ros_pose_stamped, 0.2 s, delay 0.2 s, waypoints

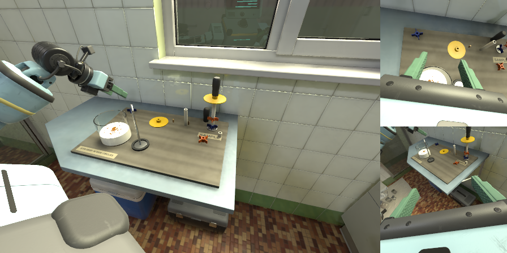R 434 -57 288, 22 89 -39, 98 -22 5, 110. L 456 634 192, 69 14 -71, 26 -97 5, 66. Base. Camera 214 58 432, 62 54 -58, 66 -75 0
right_pose: {position: {x: 0.4335, y: -0.0568, z: 0.2882}, orientation: {x: -0.643, y: -0.533, z: -0.441, w: 0.329}}
right_gripper: {position: 0.1100}
left_pose: {position: {x: 0.4558, y: 0.6339, z: 0.1916}, orientation: {x: -0.916, y: -0.129, z: -0.379, w: 0.026}}
left_gripper: {position: 0.0660}
base: {forward: 0.0000, left: 0.0000, turn_left: 0.000}

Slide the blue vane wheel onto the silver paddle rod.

right_pose: {position: {x: 0.4337, y: -0.0568, z: 0.2882}, orientation: {x: -0.643, y: -0.533, z: -0.440, w: 0.330}}
left_pose: {position: {x: 0.5106, y: 0.7080, z: 0.1516}, orientation: {x: -0.924, y: -0.240, z: -0.293, w: 0.058}}
base: {forward: -0.0001, left: 0.0002, turn_left: 0.000}
